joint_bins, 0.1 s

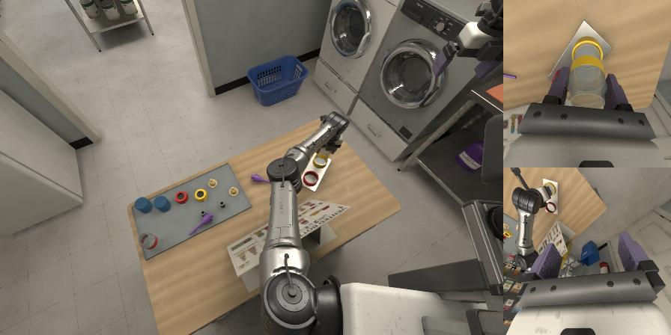R joints 129 16 -121 54 -50 98 -149, 622 -163 583, 0 0 -100, 0 -100 0, 94. L joints 67 7 -72 49 64 -86 43, 660 69 124, 0 0 -100, 7 -100 0, 55. Torso joints 553. Base. Camera 47 287 1002, 48 10 -87, 13 -99 -4

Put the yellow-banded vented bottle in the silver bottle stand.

128 128 128 128 128 128 128 255 127 126 128 123 127 131 126 121 128 128 128 128
